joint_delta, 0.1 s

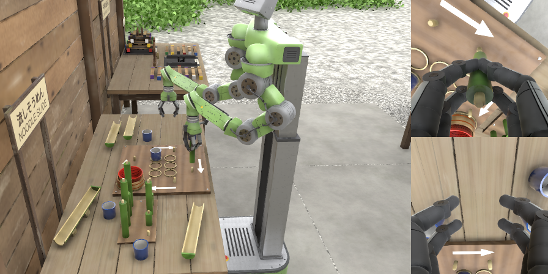R joints 35 -7 62 52 129 136 -86, 440 -451 131, 0 0 -100, -100 0 0, 51, tips 19 -33 147, 18 34 146, -18 34 146, -18 -34 147. L joints -36 -49 85 74 57 -144 33, 324 20 160, 0 1 -100, -50 87 1, 0, tips 20 3 144, 18 -6 145, -18 -4 144, -18 5 144. Torso joints 715. Base. Camera 422 1646 1086, -9 -88 -47, -100 8 3

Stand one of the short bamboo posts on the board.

R500500500500500500500501i500501500m500500500r500500500 L498514461510477535476501t499475483i500537472m500535474r500464472 B500500500
